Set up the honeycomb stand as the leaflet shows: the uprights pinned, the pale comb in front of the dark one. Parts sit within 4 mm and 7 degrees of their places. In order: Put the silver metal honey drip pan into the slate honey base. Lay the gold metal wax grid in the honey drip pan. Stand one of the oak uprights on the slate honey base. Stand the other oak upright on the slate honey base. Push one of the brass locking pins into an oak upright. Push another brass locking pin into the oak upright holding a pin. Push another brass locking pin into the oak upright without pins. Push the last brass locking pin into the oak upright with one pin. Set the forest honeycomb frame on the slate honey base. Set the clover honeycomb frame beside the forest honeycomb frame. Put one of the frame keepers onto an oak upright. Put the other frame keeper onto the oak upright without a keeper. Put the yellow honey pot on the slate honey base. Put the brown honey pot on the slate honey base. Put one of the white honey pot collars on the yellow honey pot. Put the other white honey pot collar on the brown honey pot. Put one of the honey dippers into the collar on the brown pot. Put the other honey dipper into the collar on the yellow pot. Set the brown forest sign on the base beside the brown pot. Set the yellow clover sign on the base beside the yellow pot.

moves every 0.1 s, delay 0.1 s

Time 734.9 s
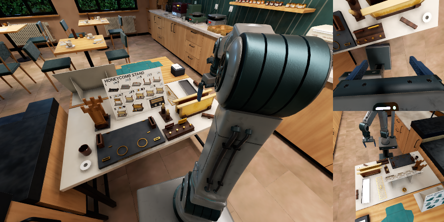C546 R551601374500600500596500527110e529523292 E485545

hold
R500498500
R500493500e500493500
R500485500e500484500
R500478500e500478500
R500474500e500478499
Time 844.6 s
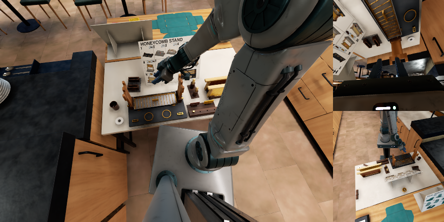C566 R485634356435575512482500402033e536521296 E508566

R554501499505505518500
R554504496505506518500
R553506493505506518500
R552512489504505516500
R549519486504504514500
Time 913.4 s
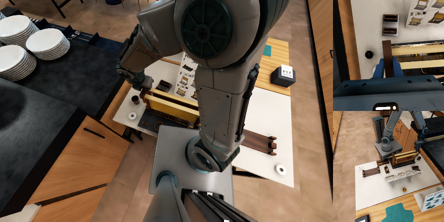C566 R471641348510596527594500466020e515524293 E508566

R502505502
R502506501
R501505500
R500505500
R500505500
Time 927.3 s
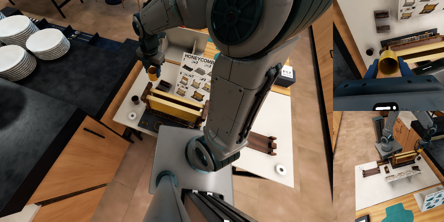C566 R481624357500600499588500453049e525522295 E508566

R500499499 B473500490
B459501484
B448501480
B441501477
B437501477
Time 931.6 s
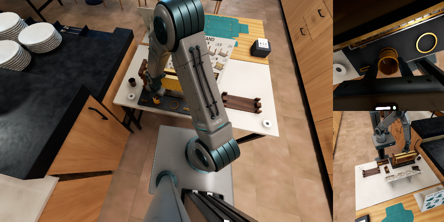C566 R482687358500600499589499454049e504548328 E508566

R500505499
R500505500
R500505501
R500506500
R500506500
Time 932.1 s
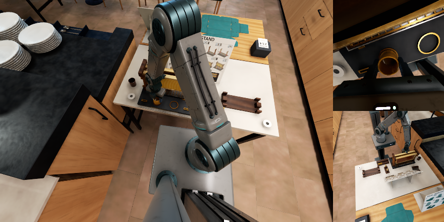C566 R482689358500600499589499454049e503550330 E508566

R500504500
R500500500
hold
hold
hold
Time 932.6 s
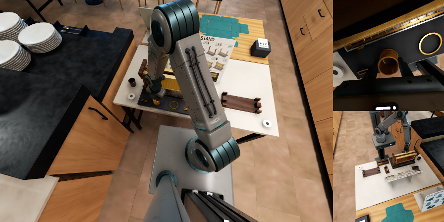C566 R481691357500600499589499454049e502551330 E508566

hold
hold
R500500500500500500518
hold
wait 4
R501490500
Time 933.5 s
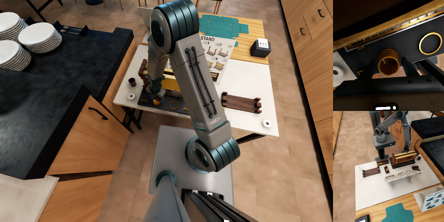C566 R481691357500600499589499454067e502551330 E508566

R500480500
R496474499
R488475496
R472480494500499500500
R457486492500498500504
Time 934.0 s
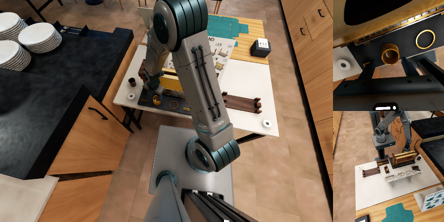C566 R478680357500600499589499454067e504545325 E508566

R447490495500497500500
R444493499500496500500
R445496509500496500500
R447499518500497501500
R452502529501498501500
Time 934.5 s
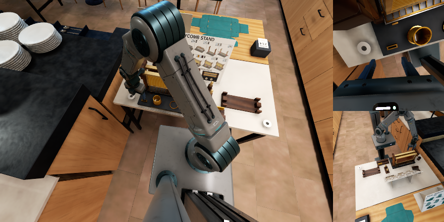C566 R451676357501600499591499459072e493548320 E508566

R459504537
R469504546
R480504552
R491504556
R498505555
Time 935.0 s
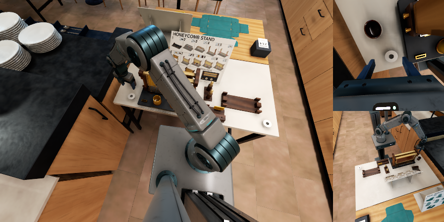C566 R433678379500600500592500461071e484565328 E508566

R502506547
R504507538
R504508524
R503508513
R501505505
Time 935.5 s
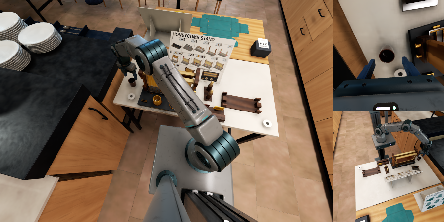C566 R434681398500600500592500461071e485582339 E508566

hold
R500500500500500500500
hold
hold
R498508498
R496516496500499500500
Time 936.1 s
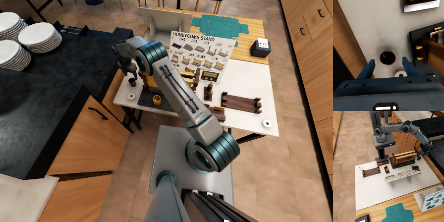C566 R434682400500600500592500461071e485584340 E508566

R496520497
R498519499
R500519500
R500518500
R500515500
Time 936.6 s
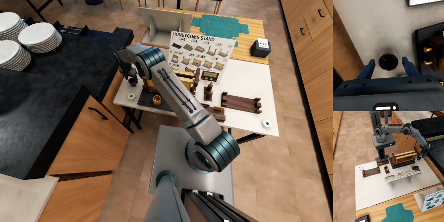C566 R433693399500600500592500461071e483590340 E508566

R500510500
hold
hold
hold
R500500500500500500470
hold
